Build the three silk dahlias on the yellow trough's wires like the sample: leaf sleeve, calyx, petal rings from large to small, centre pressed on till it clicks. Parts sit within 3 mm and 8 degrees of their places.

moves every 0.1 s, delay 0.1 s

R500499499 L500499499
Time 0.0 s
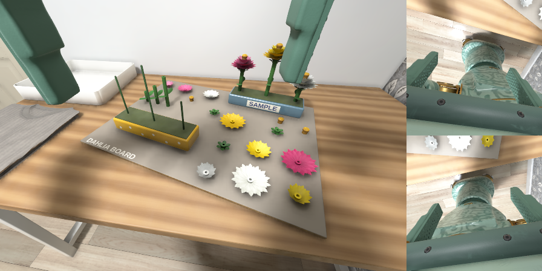C541 R525512274500600500599500488110e589489259 L458514275500600500599500487110e394493274 E507541

R500497498 L500497498
R500491497e500487490 L500491497e499490494
R500483497501500500500e500476484 L500484497501500500500e498481489
R499476496e499471482 L499477496e498475486
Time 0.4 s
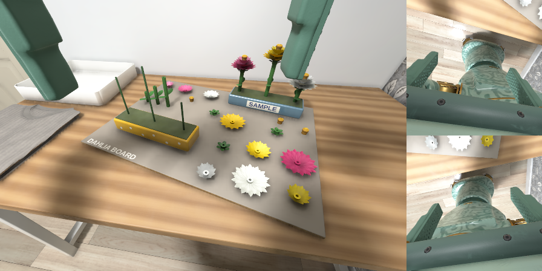C541 R525511275500600501599500488110e589487257 L458513277500600500599500487110e394492273 E507541

R499473497e497470483 L499473497e500473485
R500473499e496471484 L500473500e501473486
R501476500e497475487 L500476500e501475489
R500480499e498477490 L500479499e500477490
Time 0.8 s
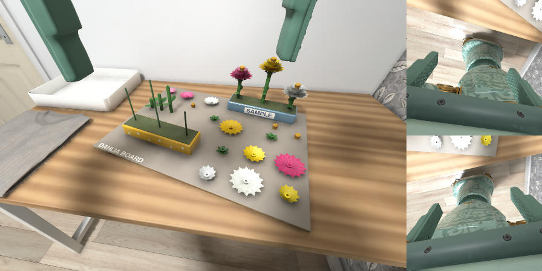C541 R526510281500600501599500488110e588484256 L458512282500600500599500487110e395491273 E507541

R500480500e497477490 L500480500e500477490
R500479500e497477490 L500479500e501477491
R500480500e497478491 L500479500e501478492
R500480501e496478491 L500480501e501478492
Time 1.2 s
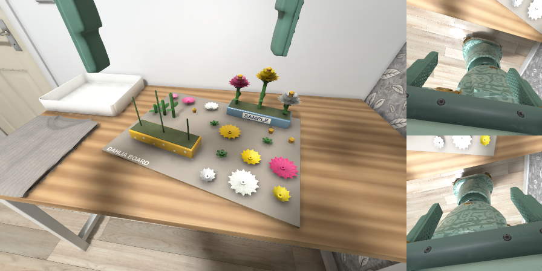C541 R526511286500600501599500488110e588484257 L459513287500600500599500488110e396490274 E507541

R500481502e496479492 L500482501e501479492
R500486502e498481494 L500486502e500481494
R501493502499500500500e500488497 L500493502500500500500e500487497
hold
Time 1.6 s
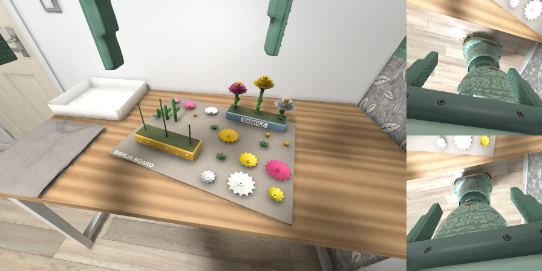C541 R527513292500600501599500488110e587485259 L460516293500600500599500488110e396491277 E507541

hold
L500499500500500500500
hold
hold
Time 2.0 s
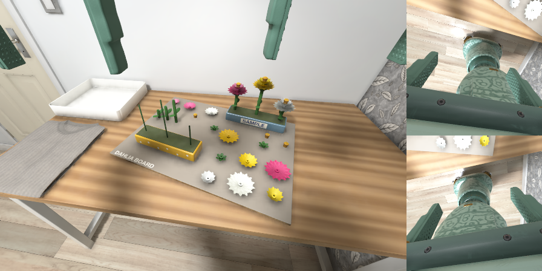C541 R527513292500600500599500488110e587485259 L460516293500600500599500488110e396491276 E507541

E490504
E465514
E432528
E407538
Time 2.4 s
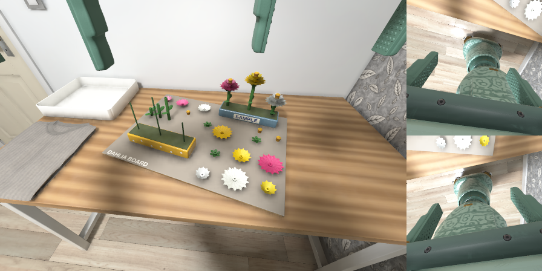C545 R516512297500600500600500505110e580483275 L449514287500600500600500505110e389489259 E497545

E399541
E413535
E444523
hold
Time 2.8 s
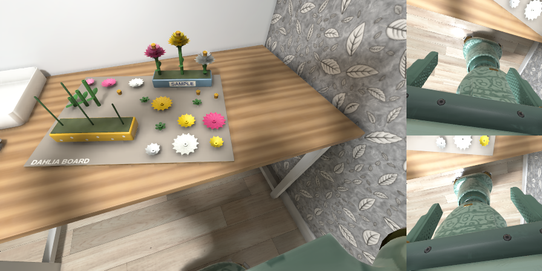C553 R492509302500600500593500537110e560480302 L432511270500600500593500537110e385487225 E478553

hold
hold
R500500499
hold
hold
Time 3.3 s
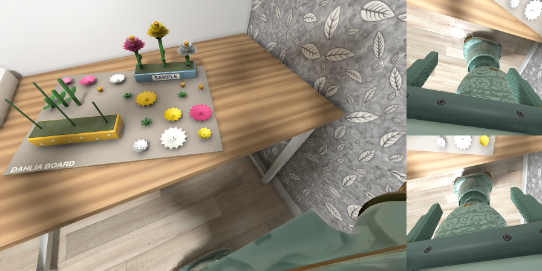C553 R490509302500600500591500541110e558480304 L431511268500600500592500540110e385486221 E476554

hold
B501502499
B504505498
B507509497
B510513497
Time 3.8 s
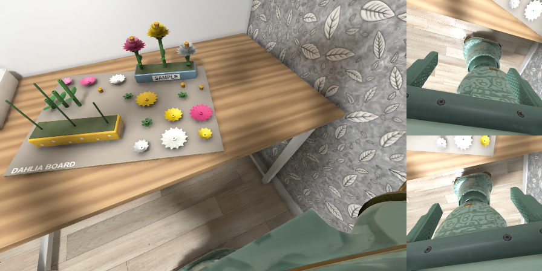C553 R490509302500600500591500541110e558480304 L431511268500600500592500540110e386486220 E476554

B512516496
B515519494
B517522493
B519525492
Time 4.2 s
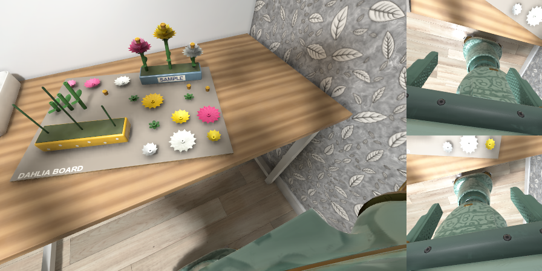C553 R490509302500600500591500541110e559480304 L431511268500600500592500540110e387486220 E476554

B520528492
B522530491
B524531490
B525532490
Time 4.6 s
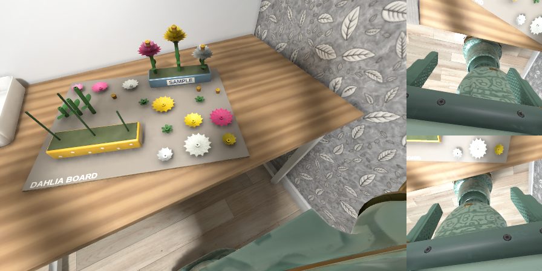C553 R490509302500600500591500541110e558480304 L431511268500600500592500540110e385486221 E476554

B525533490
B525533490
B525533490
B525533490
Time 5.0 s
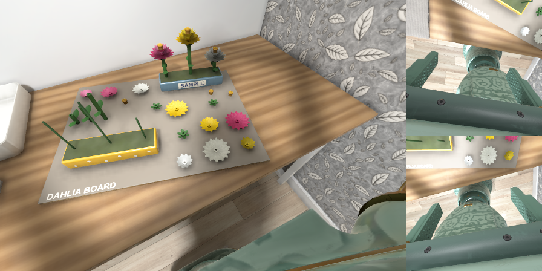C553 R490509302500600500591500541110e560480304 L431511268500600500592500540110e387486220 E476554

B525532490
B523530491
B522529492
B520527492
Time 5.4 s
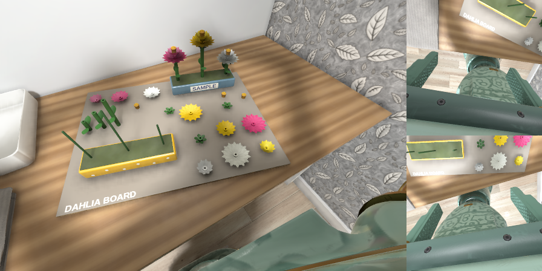C553 R490509302500600500591500541110e558480304 L431511268500600500592500540110e385486221 E476554

B518524492
B516521493
B514518495
B512515496
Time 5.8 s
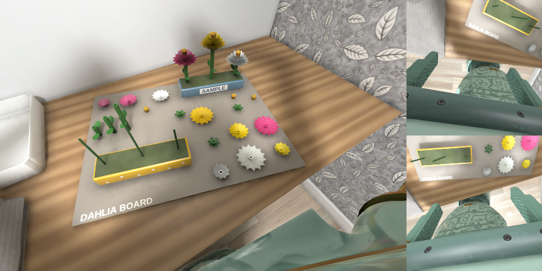C553 R490509302500600500591500541110e559480304 L431511268500600500592500540110e386486220 E476554

B509512496
B506508497
B503504499
hold
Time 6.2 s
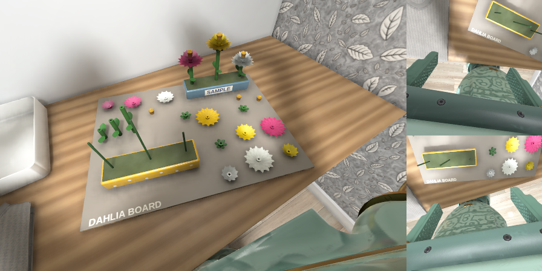C553 R490509302500600500591500541110e558480304 L431511268500600500592500540110e385486221 E476554

hold
R508503502500501500500 L502506507500500500460
R516508505500503500500 L502515517500501500460
R526518510500507500500 L504526527500502500460
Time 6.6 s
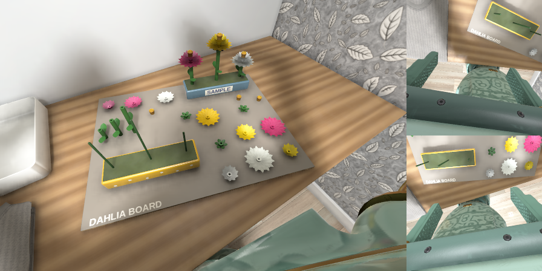C553 R493510303500600500592500539110e561481305 L432514271500600500592500540110e385488224 E476554

R533526512500510500500 L505534532500502500500
R536529513500511500500 L505538534500502500500
R537529512500513500500 L505539534501503500460
R538528512500515499500 L505539534501503500460
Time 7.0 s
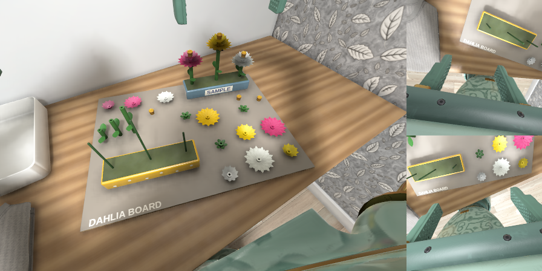C553 R508523308499600500597501523110e577491309 L433530286500600499593500536053e385495236 E476554

R539527513500515499500 L506539535501503500468
R540525513500515500500 L506539535501503500500
R541525513500515500500 L506539535501503499500
R540525512500515499500 L506538535501504499500
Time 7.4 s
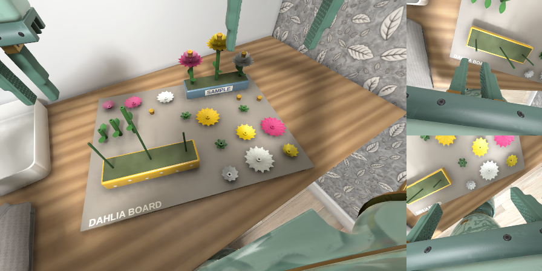C553 R527536315499600500600501497110e595502307 L436549303501600499595500532021e388504248 E476554

R539525512500514499500 L506538535500504500500
R539526512500512499500 L506538537500503500500
R537527512500511500500 L507537538501503500500
R528523509500508500500 L507535538501503500500
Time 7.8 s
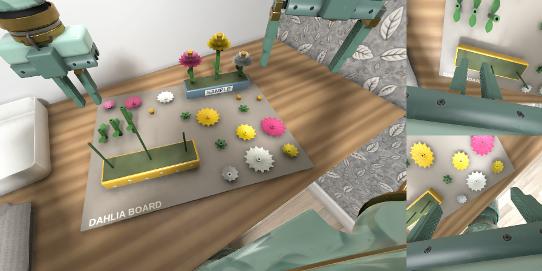C553 R542546320499600500598501480110e609515301 L439564317501600499596500527021e395513260 E476554

R519518506500505499500 L506533537501502500500
R509510503 L504529530501501500500
L502522520501501500500
L501511510
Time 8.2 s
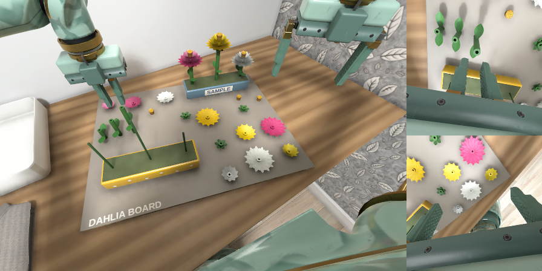C553 R547551322500600500597500476110e612519298 L441577331501600499597500525021e404520268 E476554

L500503503
hold
hold
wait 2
R501499499 L500498499
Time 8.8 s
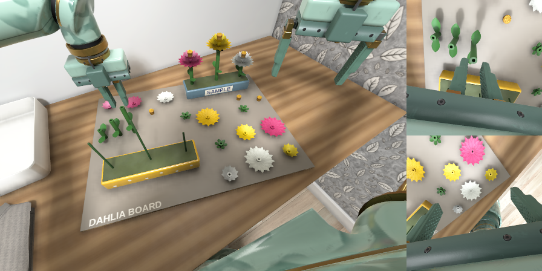C553 R547551322500600500597500476110e612519298 L441578331501600499597499525021e405521269 E476554

R500498499
R500499499
hold
L500499500
hold
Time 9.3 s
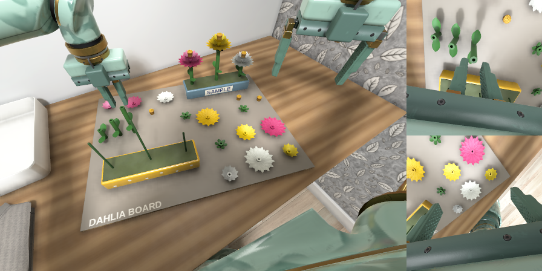C553 R547551322500600500597500476110e612519298 L441577331501600500597499525021e405521269 E476554

L500502500
L499507500501499501500
L499514501501499501497
L499520500
L500519500
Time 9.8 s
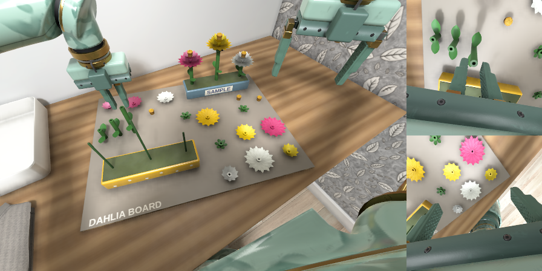C553 R547551322500600500597500476110e612519298 L440582332500600500597500526018e404524269 E476554

L500511499
L500504499
hold
hold
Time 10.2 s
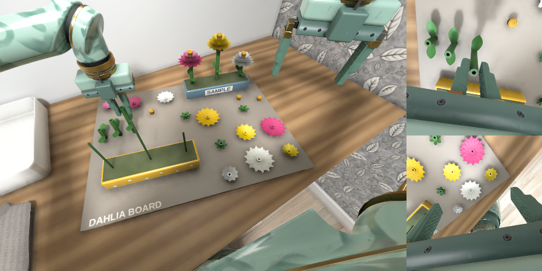C553 R547551322500600500597500476110e612519298 L440586332500600500597500526018e404526269 E476554

L500499500500500500497
hold
L500499499500500500497
hold
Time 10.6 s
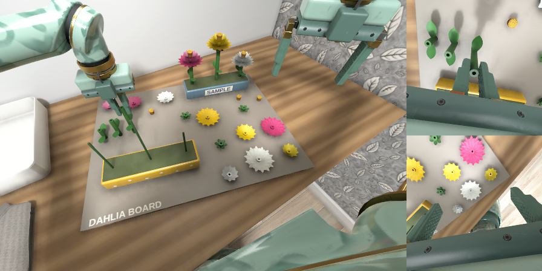C553 R547551322500600500597500476110e612519298 L440586332500600500597500526013e404526269 E476554

L500499499500500500497
hold
L500497500
L500487500
L502474498
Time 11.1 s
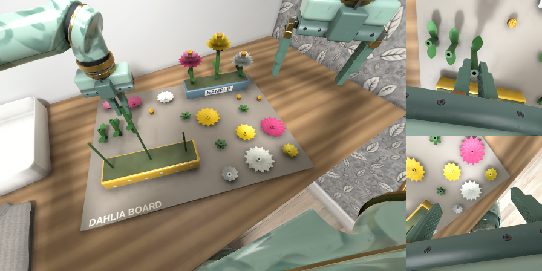C553 R547551322500600500597500476110e612519298 L440584332500600500597500526013e404525269 E476554

L505463492
L509456485e498476493
R500499499 L513454480e498476492
L516455478
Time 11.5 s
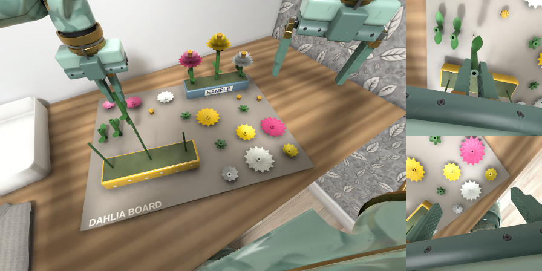C553 R547551322500600500597500476110e612519298 L444566326500600501597500526013e404515266 E476554

L518456477
L519456475
L520458473
L521460471
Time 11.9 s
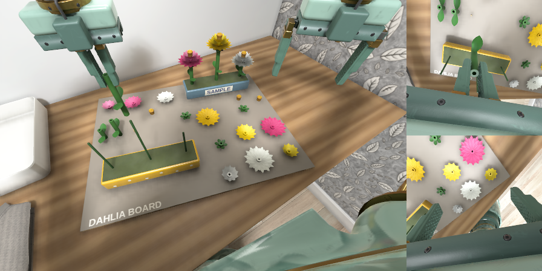C553 R547551322500600500597500476110e612519298 L452547316500600501597500526013e405503262 E476554

L521465469
L521470469
L516482474
L510493481
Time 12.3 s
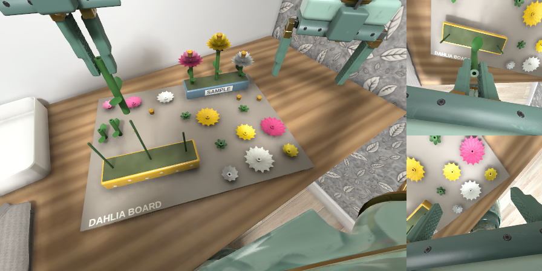C553 R547551322500600500597500476110e612519298 L460535303500600501597500526013e406495258 E476554

L505498491
hold
hold
L500500499
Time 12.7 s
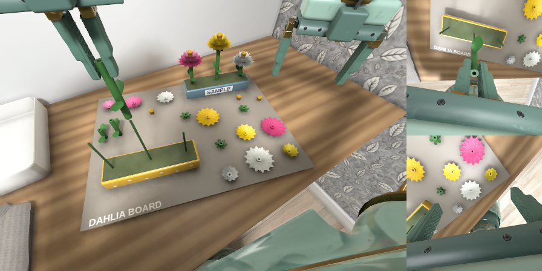C553 R547551322500600500597500476110e612519298 L462535301500600500597500526013e406495257 E476554

hold
L500502499
L500505500
L500507500
L500509499
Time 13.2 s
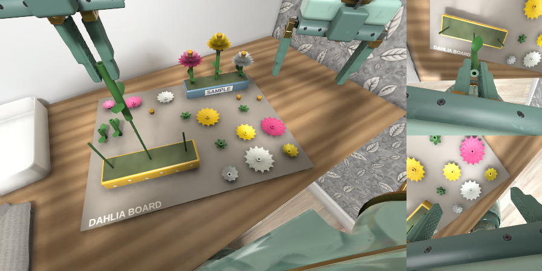C553 R547551322500600500597500476110e612519298 L462537301500600500597500526013e405496258 E476554

L500515499
L500523499
L500531500
L500536500e491524508
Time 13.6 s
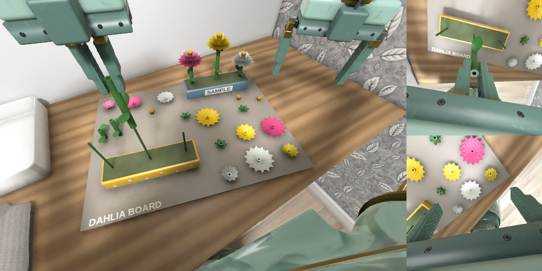C553 R547551322500600500597500476110e612519298 L462547301500600500597500526013e403502260 E476554

L500537499e492525508
L500537499e493525507
L500538500
L500536499
